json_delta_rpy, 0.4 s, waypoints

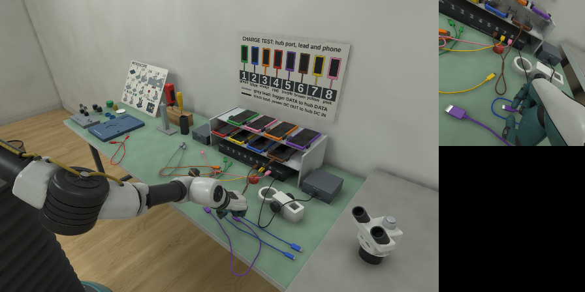R 334 -685 788, 11 14 -98, 78 -62 0, 5, tips 17 33 106, 18 61 108, 7 43 74, -10 40 66, -22 39 59. Base. Camera -268 -853 1442, 81 26 -52, 28 -96 -4

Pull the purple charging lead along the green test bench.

{"arm": {"position": {"x": 13.8, "y": 17.4, "z": -33.7}, "rotation": {"roll": -0.3, "pitch": 0.2, "yaw": 1.3}, "thumb": {"thumb_x": 0.7, "thumb_y": -0.7, "thumb_z": 0.1}, "index": {"index_x": -0.1, "index_y": 0.6, "index_z": 0.0}, "middle": {"middle_x": 0.0, "middle_y": 0.0, "middle_z": 0.1}, "ring": {"ring_x": -0.1, "ring_y": 0.0, "ring_z": -0.3}, "little": {"little_x": 0.2, "little_y": 0.0, "little_z": 0.1}}}
